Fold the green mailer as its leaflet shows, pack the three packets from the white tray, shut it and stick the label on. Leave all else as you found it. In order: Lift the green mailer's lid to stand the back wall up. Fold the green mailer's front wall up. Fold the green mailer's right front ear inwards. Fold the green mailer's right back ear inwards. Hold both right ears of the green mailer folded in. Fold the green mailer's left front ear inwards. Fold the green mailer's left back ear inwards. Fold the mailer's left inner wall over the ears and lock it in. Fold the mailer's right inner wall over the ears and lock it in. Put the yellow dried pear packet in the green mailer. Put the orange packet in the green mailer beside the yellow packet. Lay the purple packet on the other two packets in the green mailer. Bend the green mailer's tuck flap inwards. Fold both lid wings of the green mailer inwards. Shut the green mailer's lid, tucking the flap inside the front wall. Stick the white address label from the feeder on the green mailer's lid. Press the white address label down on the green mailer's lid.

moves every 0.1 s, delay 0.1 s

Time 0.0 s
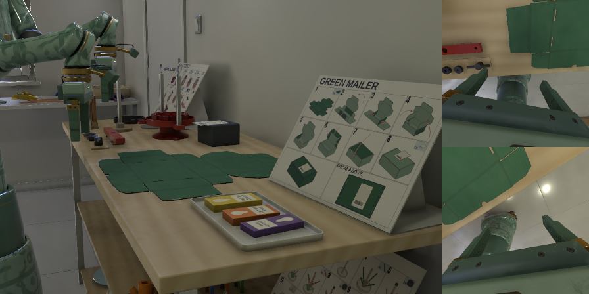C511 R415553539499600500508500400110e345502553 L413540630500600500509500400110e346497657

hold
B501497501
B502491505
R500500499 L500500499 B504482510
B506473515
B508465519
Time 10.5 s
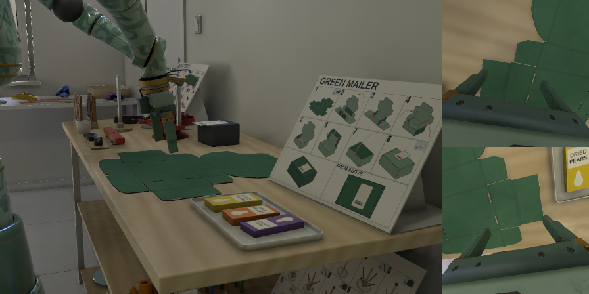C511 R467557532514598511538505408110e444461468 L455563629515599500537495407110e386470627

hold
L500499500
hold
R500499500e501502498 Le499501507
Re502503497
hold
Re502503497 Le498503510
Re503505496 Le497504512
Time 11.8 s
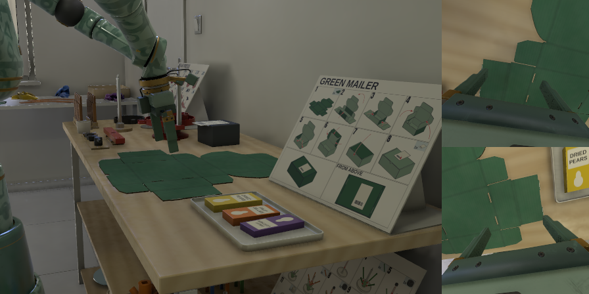C511 R468557532514598511538505408110e446465465 L455563629515599500537495407110e384473636

Re504507495 L500499500e498507512
Re504508494 Le499507512
R500499500e504509494 Le499508512
R499499500e504509494 L500499500e499509512
Re505509494 Le499509512
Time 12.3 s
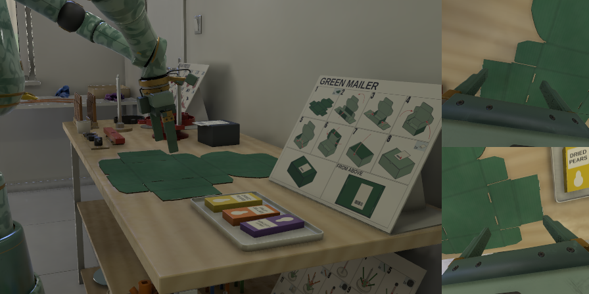C511 R468557532514598511538505408110e448469462 L455563629515599500537495407110e383477643

Re505510495 Le499509512
Re505510495 Le499510512
Re505510495 Le500510511
Re504511495 Le500510511
Re504510496 Le500510510
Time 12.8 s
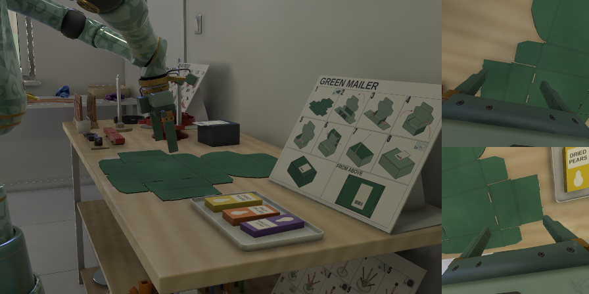C511 R468556532514598511538505408110e450475459 L455563629515599500537495407110e382482649

Re504510496 Le500510509
Re504510496 L500499500e501509509
Re505510496 Le501510509
Re505511496 Le501511509
Re505511496 L500499501e501511509
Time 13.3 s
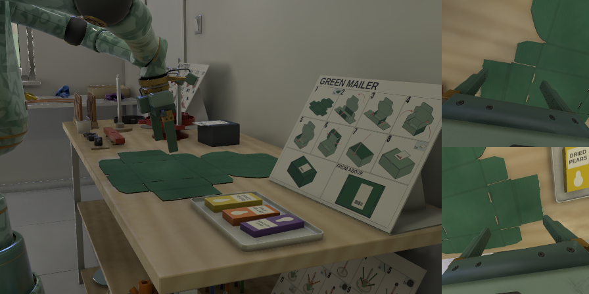C511 R468556532514598511538505408110e453480457 L455562629515599500537494407110e382487655

Re505511497 Le501511508
Re505510497 Le502510508
Re505511497 Le502510508
Re505511497 Le502511507
Re505510498 Le502511507
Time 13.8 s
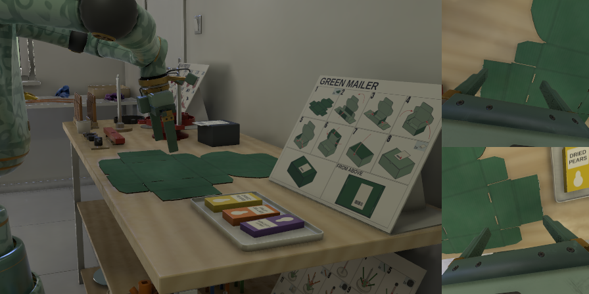C511 R468556532514598511538505408110e455486455 L455562629515599500537494407110e383493659

Re505510498 Le503511507
Re505511498 Le503511507
Re505511498 L500500500e503511507
Re505511499 Le503511506
R499500500e505510499 Le503510506
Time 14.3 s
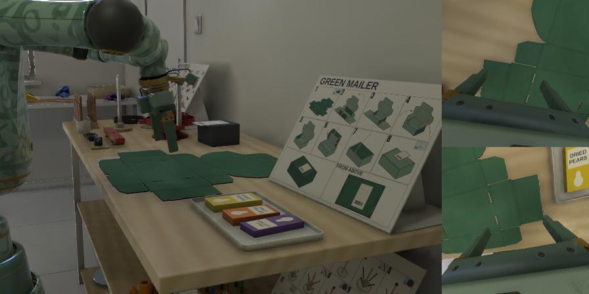C511 R468556532514598512538505408110e458492454 L455562629515599500537494407110e383499663

Re505510499 Le503509506
Re505510499 L500500500501500500500e504510506
Re505510500 L500500500e504511506
Re505511500 Le504511506
Re505510500 Le504510506
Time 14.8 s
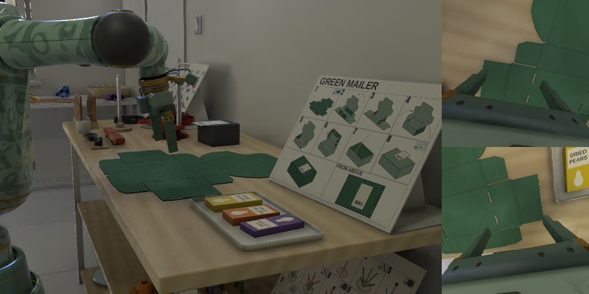C511 R468556532514598512538505408110e460497453 L455563629515599501537495407110e385504667

Re504508500 Le504509504
Re504508500 Le503508503
Re503507500 Le503507503
R499501500e503506500 L499501500e503507503
Re503505501 Le503506503
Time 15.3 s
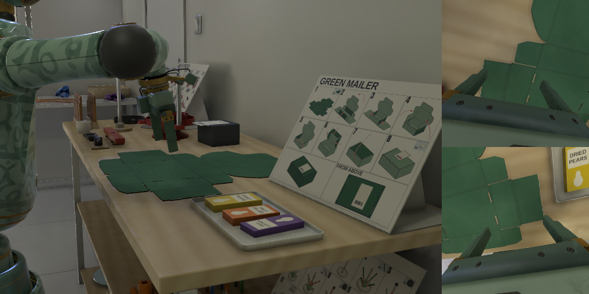C511 R468556532514598511538505408110e463502453 L455562629515599501537495407110e386509669

Re503505500 Le503505502
Re502505500 Le502504502
Re502504500 L500500500e502504501
R500501500e502504500 Le502504501
L500501500
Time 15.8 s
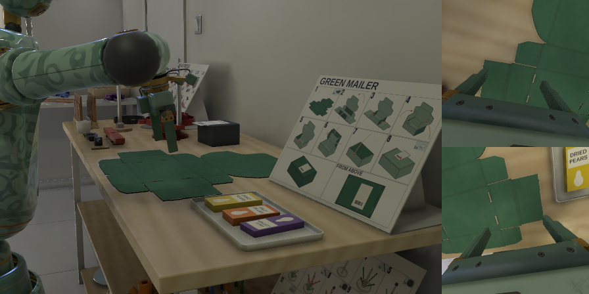C511 R468556532514598511538505408110e464505454 L455563629515599501537495407110e387512670

Re501502500 Le501502501
hold
hold
hold
hold
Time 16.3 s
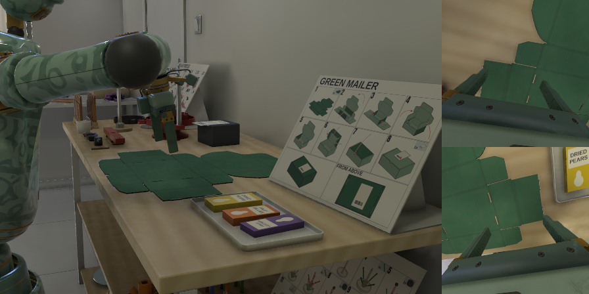C511 R468557532514598511538505408110e464505454 L455563629515599501537495407110e388513671

hold
R516506519500500497460 L516504500
R533511537501500494500 L533508500
R542515545501500494500 L541511501499500500500
R542514545502500493500 L542510501499500500500
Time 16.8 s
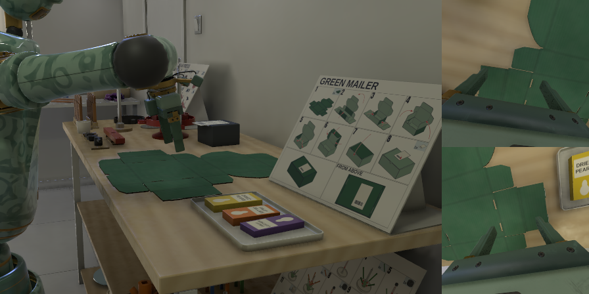C511 R474559540518598512539504408070e468507461 L461564629515599501537495407110e393514668

R540513545502500492500 L540508500
R541513545502500492500 L541509500
R542513546502500493500 L541510501
R541513545502501493500 L541510501499500499500
R540513545502501492500 L538509500
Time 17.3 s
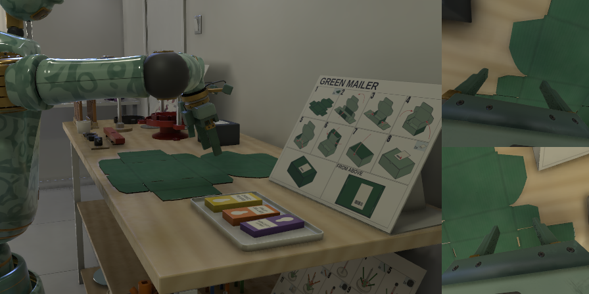C511 R496567565528595513539501408070e474513485 L484570630514599499537494407110e408518655

R539513543502500492500 L533510501
R533515535502500494500 L523512502
R526517525502500495500 L513514502
R518519515 L508515502
R512519507 L507514503
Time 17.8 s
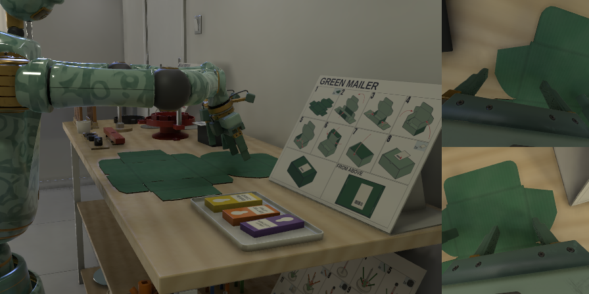C511 R514575585538591515538500407070e472522507 L499576631514599498537493407110e419522641

R506512502 L504509501
R502504500
hold
hold
hold
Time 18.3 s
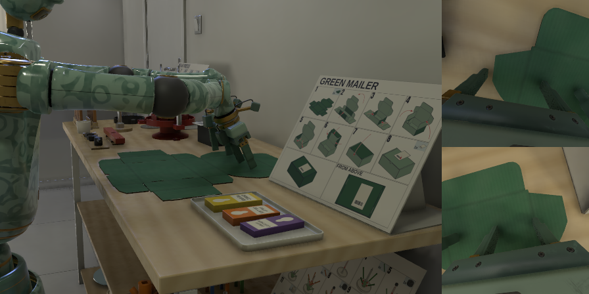C511 R518581587539591516538500407070e471525510 L500580632515599499537493407110e420525638

hold
R499501500
R499504500
R500506500
R500506500
R499508499
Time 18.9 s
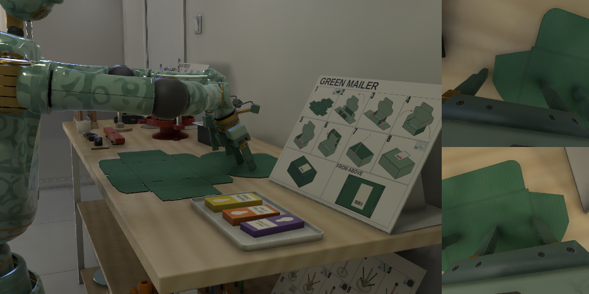C511 R518582587539591516538500408070e471526510 L500580632515599499537493407110e420525638

R499510499
R499512499
R499513499
R500514499
hold
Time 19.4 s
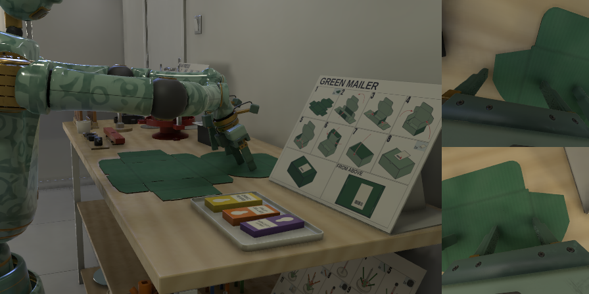C511 R518582587540590517538500408070e471527510 L500580632515599499537493407110e420525638

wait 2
L502501500
L503504500
L503506499500500499500
L503507499
L503506498
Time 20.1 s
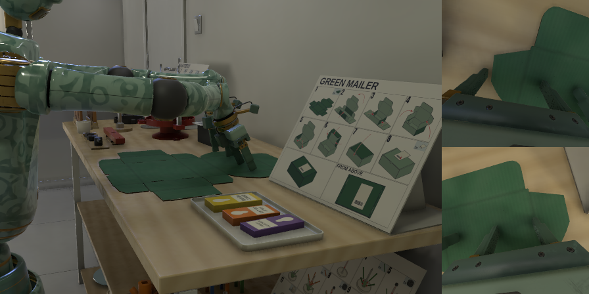C511 R518582587540590517538500408070e471527510 L501581632516599499537493407110e420525637

L504506495
R499514500 L505504492
L506503490
L505503491
hold
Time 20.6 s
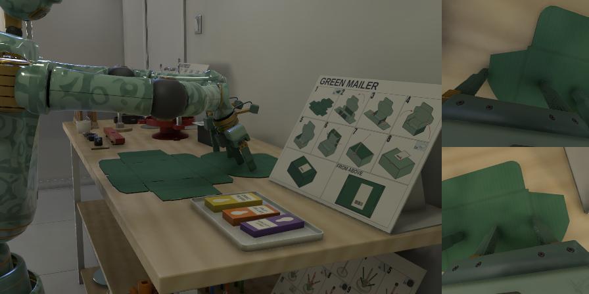C511 R518582587540590517538500408070e471527510 L502581630515599501538495407110e422525635

hold
L502498497499500500500
L503494495498501499500
L504489493497501499500
L504485491
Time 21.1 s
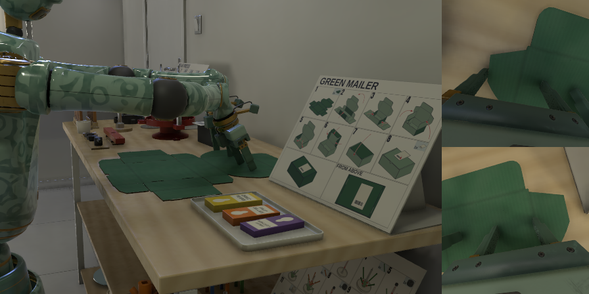C511 R518582587540590517538500407070e471527510 L502580630515599501537495407110e422525635

L505483489
L506484488
L504486492
L502491497
L499502505
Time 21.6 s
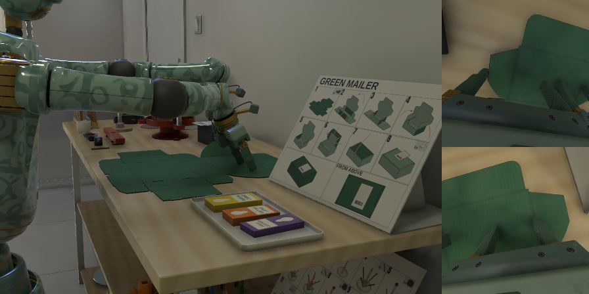C511 R518582587540590517538500407070e471527510 L503571627515599500537494407110e423520633

L498512511
L497524511
L498529508
L501520501
L503506495
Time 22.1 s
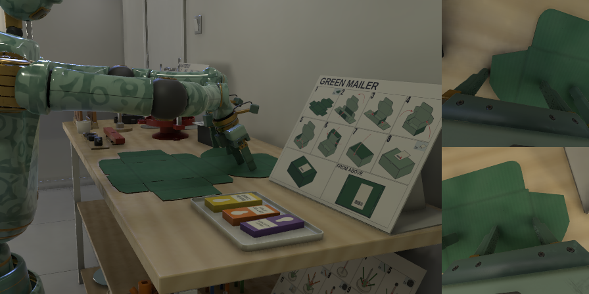C511 R518582587540590517538500407070e471527510 L501580631515599499537493407110e421525637

L503495493498500499500
L503488494496501499500
L503483493494501498500
L505481490492501497500
L506483487492501497500
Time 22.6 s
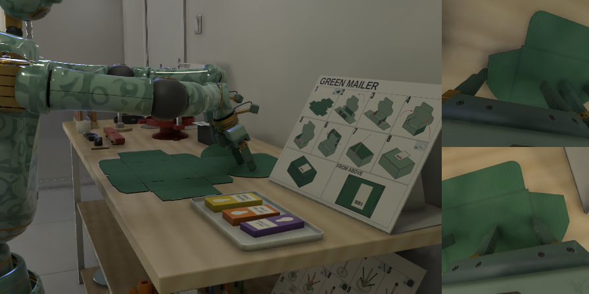C511 R518582587540590517538500407070e471527510 L502576629518598494536488408110e421524637

L507487484494501498500
L505494487
L503499494
hold
hold
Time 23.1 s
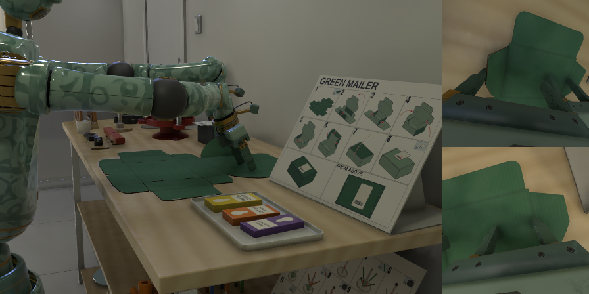C511 R518582587540590517538500407070e471527510 L504570624520597487535480408110e421522636

L501503503501500500460
L501505506503500500460
L500506507504499500460
R499513499 L500506507505498500460
R499508499 L500506508505498500460
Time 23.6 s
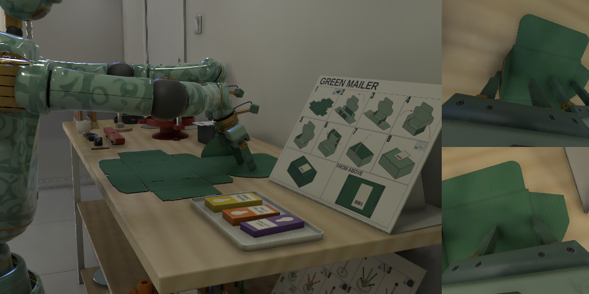C511 R518582587540590517538500407070e471527510 L504572626521597492536484408041e421522637

R496502498 L500505507504499501470
R476493492 L500503504
R453485487 L501502500501500500500
R440487484
R435497487499500501500
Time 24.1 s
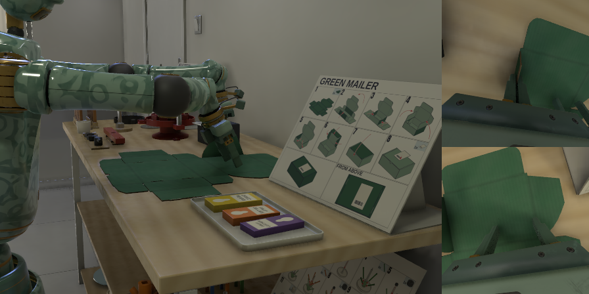C511 R505578583540590517538500408070e473524504 L504573629520598497537489408002e421522637

R433502488
R431502488
R431502488499500502500
R434503488
R450509489
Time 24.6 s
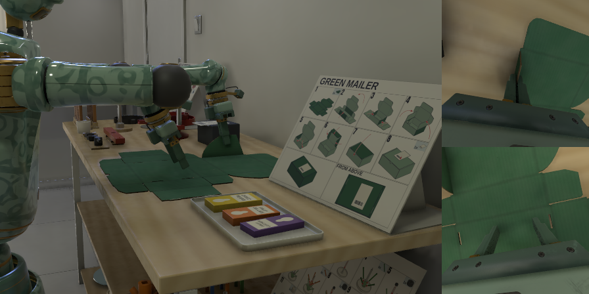C511 R469578576539591516538500408070e474519499 L504573629520598497537489408002e421522637

R467515491
R483516494
R492513497
R494513497
hold
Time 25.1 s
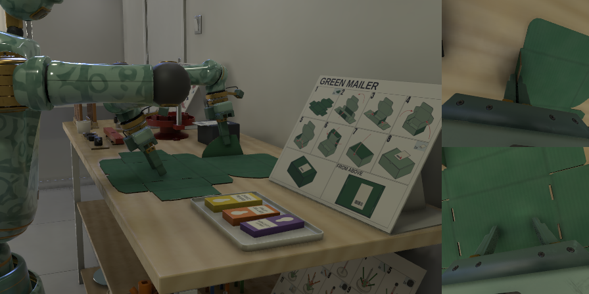C511 R458582573540590517538500407070e473518503 L504573629520598497537489408002e421522637

hold
L492486497499502498500e491492518
L484471494498505496500
R495513498 L477463492496509495500
L475464492494511494500
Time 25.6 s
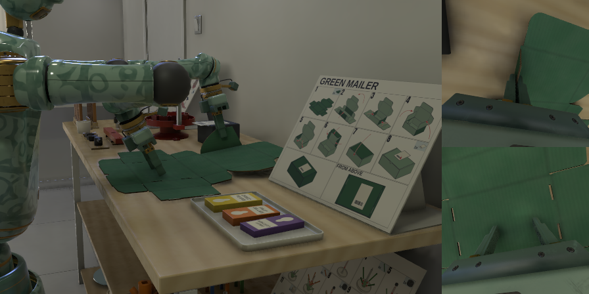C511 R457582572540590517538500408070e473518503 L500565627526596495534486407003e417520644

L472467493493514492500
L470470493492518489500
L469476494493522486500
L471482495495524484500
L471486496497525484500
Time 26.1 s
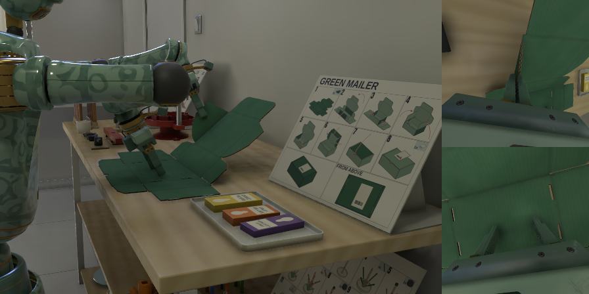C511 R457582572540590517538500408070e473518503 L487551624543588478508472404003e398521664

L473489496498524485500
L483493497499517491500
hold
hold
hold
